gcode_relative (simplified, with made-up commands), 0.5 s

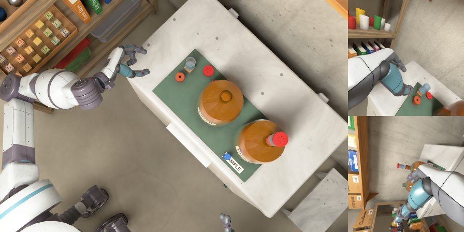R 557 -207 397, 30 94 17, 89 -21 -41, 119, tips 21 -14 152, 30 130 154, 6 130 155. L 735 364 202, 70 -41 -59, -49 -87 2, 34, tips 21 -20 153, 21 -95 155, 8 -54 93. Base. Camera 617 33 1403, 7 9 -99, 79 -61 0

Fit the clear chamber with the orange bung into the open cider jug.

T2 G91 G1 X69.1 Y-39.9 Z-57.5 A2.0 B2.2 C0.3 S34.1
